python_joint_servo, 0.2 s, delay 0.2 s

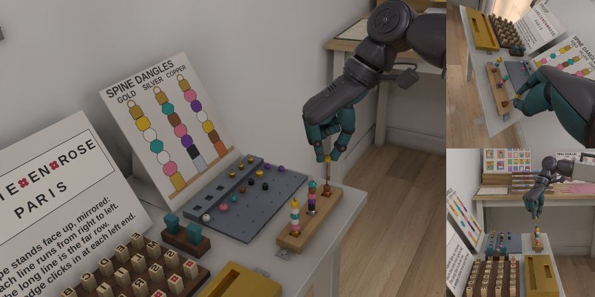R joints -9 98 94 30 -78 -54, 638 197 902, -5 -1 -100, 46 89 -3, 0, tips 15 39 122, 16 62 122, 7 32 72, -8 28 65, -17 31 58. Torso joints 528. Base. Camera 186 635 1300, 76 -39 -51, -51 -85 -11
arm.servo_j([-0.163, 1.705, 0.094, 0.517, -1.363, -0.935])
arm.gripper.move(0.000)
arm.move_thumb(0.015, 0.039, 0.122)
arm.move_index(0.016, 0.062, 0.122)
arm.move_middle(0.007, 0.032, 0.072)
arm.move_ring(-0.008, 0.028, 0.065)
arm.move_little(-0.017, 0.031, 0.058)
torso.move(0.528)
base.move(0.000, 0.000, 0.000)

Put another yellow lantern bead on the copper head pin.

arm.servo_j([-0.162, 1.662, 0.090, 0.522, -1.326, -0.957])
arm.move_thumb(0.016, 0.047, 0.119)
arm.move_index(0.017, 0.055, 0.121)
arm.move_ring(-0.008, 0.028, 0.064)
arm.move_little(-0.016, 0.031, 0.059)
